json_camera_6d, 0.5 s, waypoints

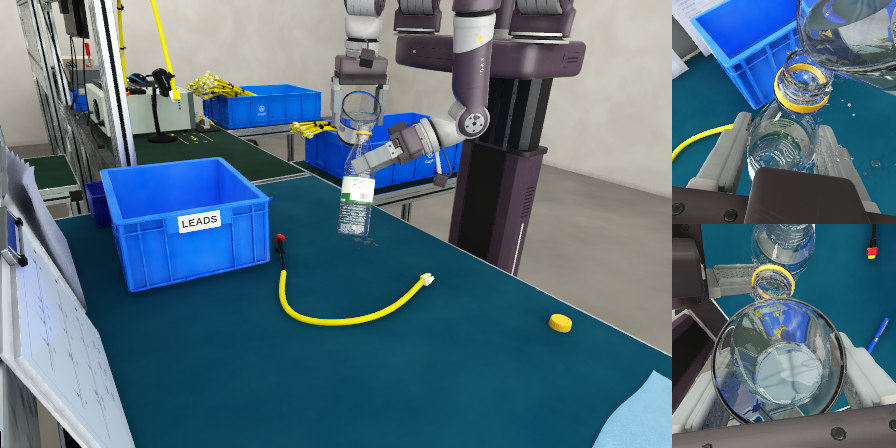R 45 -217 931, -4 88 47, -97 8 -23, 81. L 49 -111 887, -90 41 15, 16 -1 99, 57. Camera 425, 3 -92 -40
{"right": {"position": [0.045, -0.217, 0.931], "rotation": [0.242, 0.461, -0.854, -0.970, 0.078, -0.232], "gripper": 0.081}, "left": {"position": [0.049, -0.111, 0.887], "rotation": [-0.403, -0.914, 0.052, 0.158, -0.013, 0.987], "gripper": 0.057}}

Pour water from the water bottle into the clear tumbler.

{"right": {"position": [0.045, -0.217, 0.930], "rotation": [0.240, 0.454, -0.858, -0.970, 0.081, -0.228], "gripper": 0.071}, "left": {"position": [0.049, -0.112, 0.888], "rotation": [-0.405, -0.913, 0.053, 0.161, -0.015, 0.987], "gripper": 0.045}}
